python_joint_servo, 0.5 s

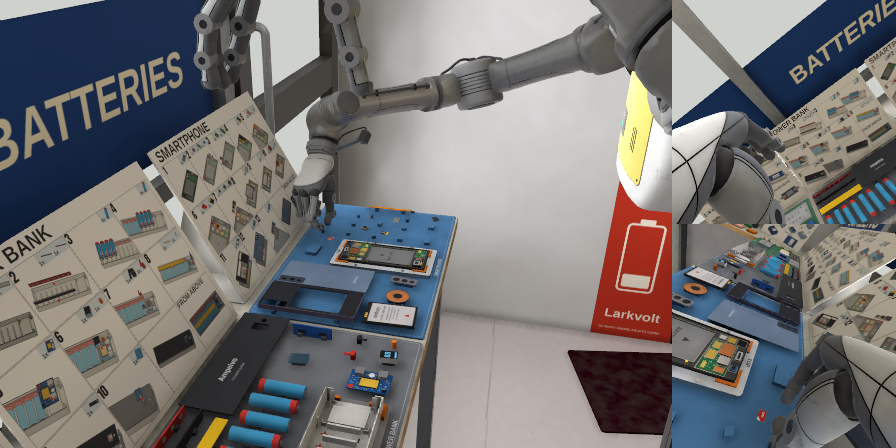R joints 52 41 -53 83 96 -63 -37, 655 -125 888, -16 7 -98, 22 98 3, 5, tips 17 35 122, 18 67 123, 7 47 80, -10 43 71. L joints 16 94 27 117 94 -94 33, 483 506 1346, 0 0 -100, -100 0 0, 104, tips 9 10 133, 25 -112 135, 6 -113 135, -11 -113 131. Torso joints 792. Base. Camera 299 1016 1464, 25 -87 -43, -96 -27 -1
right.servo_j([0.912, 0.713, -0.922, 1.451, 1.667, -1.102, -0.639])
right.gripper.move(0.005)
right.move_thumb(0.017, 0.035, 0.122)
right.move_index(0.018, 0.067, 0.123)
right.move_middle(0.007, 0.047, 0.080)
right.move_ring(-0.010, 0.043, 0.071)
left.servo_j([0.282, 1.640, 0.473, 2.040, 1.636, -1.645, 0.571])
left.gripper.move(0.104)
left.move_thumb(0.009, 0.010, 0.133)
left.move_index(0.025, -0.112, 0.135)
left.move_middle(0.006, -0.113, 0.135)
left.move_ring(-0.011, -0.113, 0.131)
torso.move(0.792)
base.move(0.000, 0.000, 0.000)

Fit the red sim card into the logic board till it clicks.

right.servo_j([0.867, 0.718, -0.933, 1.497, 1.635, -1.063, -0.625])
right.move_thumb(0.018, 0.036, 0.122)
right.move_index(0.019, 0.066, 0.123)
left.servo_j([0.282, 1.640, 0.471, 2.039, 1.636, -1.644, 0.571])
